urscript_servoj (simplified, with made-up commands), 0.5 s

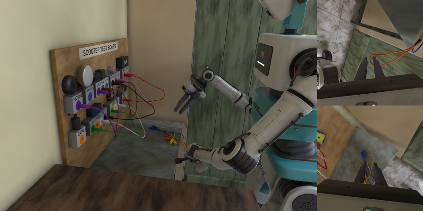R joints -2 19 12 125 23 -91 66, 459 -342 863, 55 1 -83, -75 -43 -50, 26. L joints 34 8 -86 63 94 -29 53, 329 -172 654, -7 -77 -63, 50 -58 64, 21. Torso joints 391. Base. Camera 372 908 1320, 15 -93 -33, -98 -17 3
right: servoj([-0.0357, 0.3359, 0.2072, 2.1818, 0.4061, -1.5897, 1.1546])
right: rq_move(203)
left: servoj([0.5992, 0.1310, -1.4926, 1.0967, 1.6321, -0.5029, 0.9253])
left: rq_move(213)
set_torso([0.391])
set_base([0.000, 0.000, 0.0000])

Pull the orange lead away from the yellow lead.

left: servoj([0.5976, 0.1294, -1.4913, 1.0932, 1.6327, -0.5028, 0.9221])
left: rq_move(255)
